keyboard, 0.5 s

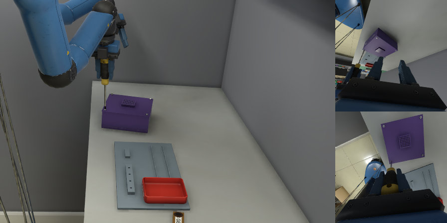R -161 522 1472, 4 99 13, 100 -4 -7, 31. L -140 488 1740, 40 80 -44, 82 -9 57, 44. Base. Camera 735, 4 40 92, 99 -11 0

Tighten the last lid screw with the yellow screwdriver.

R> a3 r21 s4 k1 q29 l4 x31
